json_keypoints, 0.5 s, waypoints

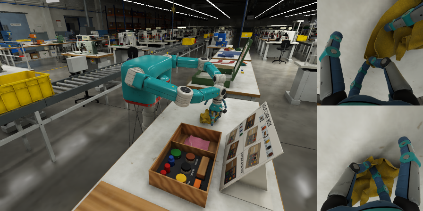R 523 -35 32, 0 1 -100, -100 7 0, 0, tips 0 -7 124, 76 0 122, 0 6 125, -80 0 120. L 511 118 68, 1 1 -100, -4 -100 -1, 0, tips 0 5 123, 75 0 122, 0 -8 123, -76 0 121. Base. Camera 555 -1097 616, -35 83 -43, 92 39 -1
{"right": {"points": [523.1, -36.1, 152.4, 532.7, -35.7, 32.3, 512.7, -34.3, 32.4], "thumb": [0.0, -7.4, 124.4], "index": [75.8, 0.0, 121.7], "middle": [0.0, 6.0, 124.9], "ring": [-80.4, 0.0, 120.1]}, "left": {"points": [509.8, 116.9, 187.6, 510.5, 107.6, 67.6, 511.3, 127.6, 67.7], "thumb": [0.0, 4.8, 122.6], "index": [75.0, 0.0, 121.9], "middle": [0.0, -8.0, 123.0], "ring": [-75.6, 0.0, 121.5]}, "base": [0.0, 0.0, 0.000]}

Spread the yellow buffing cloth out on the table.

{"right": {"points": [513.8, -35.1, 191.9, 523.3, -34.7, 71.9, 503.3, -33.4, 72.0], "thumb": [0.0, 7.7, 115.7], "index": [75.3, 0.0, 121.9], "middle": [0.0, -14.6, 111.8], "ring": [-76.6, 0.0, 121.7]}, "left": {"points": [500.0, 127.5, 227.3, 499.3, 118.6, 107.2, 500.3, 138.6, 107.4], "thumb": [0.0, -5.4, 116.4], "index": [75.8, 0.0, 122.1], "middle": [0.0, 8.5, 113.0], "ring": [-75.2, 0.0, 121.6]}, "base": [0.1, 0.0, 0.000]}
